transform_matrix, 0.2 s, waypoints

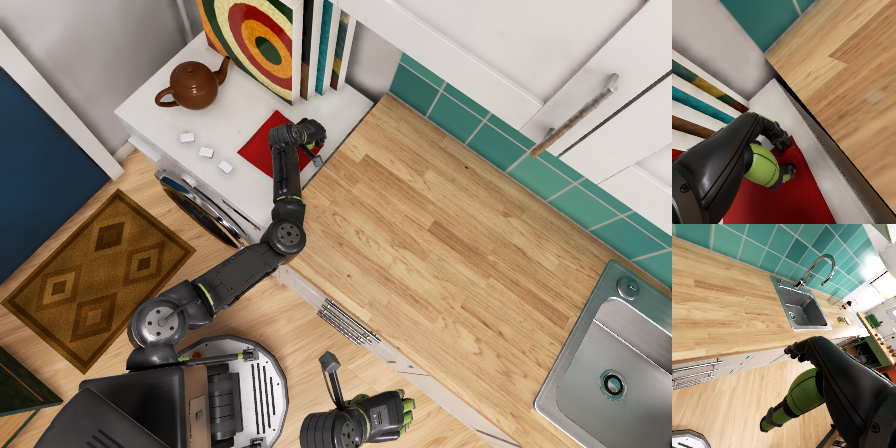R 425 29 1199, 0 0 -100, 100 0 0, 96, tips 15 -12 123, 21 106 124, 4 106 125, -13 107 122, -28 104 102. L 418 736 867, 2 3 -100, -75 -66 -3, 24, tips 15 -28 124, 24 -67 126, 6 -67 125, -10 -40 66, -21 -39 59. Camera 279 129 2083, 14 28 -95, 98 -14 10
right matrix: 0.000 1.000 -0.001 0.425 1.000 0.000 -0.001 0.029 -0.001 -0.001 -1.000 1.199; gripper: 0.096; thumb: 0.015 -0.012 0.123; index: 0.021 0.106 0.124; middle: 0.004 0.106 0.125; ring: -0.013 0.107 0.122; little: -0.028 0.104 0.102
left matrix: 0.659 -0.752 0.016 0.418 -0.752 -0.659 0.028 0.736 -0.010 -0.031 -0.999 0.867; gripper: 0.024; thumb: 0.015 -0.028 0.124; index: 0.024 -0.067 0.126; middle: 0.006 -0.067 0.125; ring: -0.010 -0.040 0.066; little: -0.021 -0.039 0.059

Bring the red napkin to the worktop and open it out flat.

right matrix: 0.000 1.000 0.000 0.425 1.000 0.000 0.000 0.030 0.000 0.000 -1.000 1.199
left matrix: 0.652 -0.758 0.014 0.418 -0.758 -0.651 0.025 0.737 -0.010 -0.027 -1.000 0.866; gripper: 0.018; thumb: 0.015 -0.032 0.124; index: 0.024 -0.061 0.125; middle: 0.006 -0.062 0.125; ring: -0.010 -0.040 0.065
